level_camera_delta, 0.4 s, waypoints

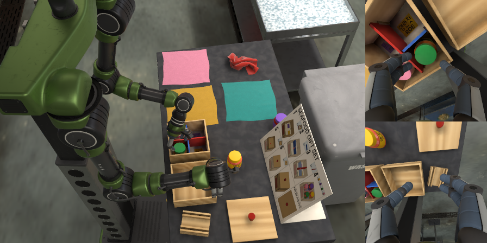R 36 1321 632, 0 100 0, 9 0 -100, 54, tips 0 -36 145, 12 35 147, -12 35 146. L -116 1442 902, 1 100 0, -64 0 -77, 56, tips 0 37 146, 12 -36 147, -12 -36 147. Base. Camera 1566, -5 81 58, 100 7 0

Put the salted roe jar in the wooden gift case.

R500500500i500500500m500500500 L512496498500494500516t500508500i500492500m500492500 B500500500
